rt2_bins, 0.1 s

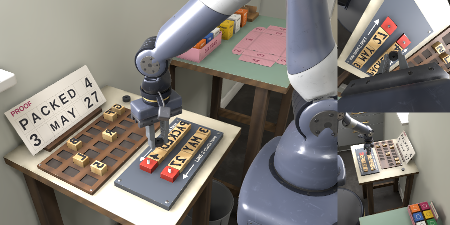R 393 107 72, 0 -1 -100, 49 87 -1, 24. Base. Camera 37 655 607, 42 -71 -57, -86 -50 -1

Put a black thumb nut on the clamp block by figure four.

0 128 136 127 129 127 134 212 128 128 128
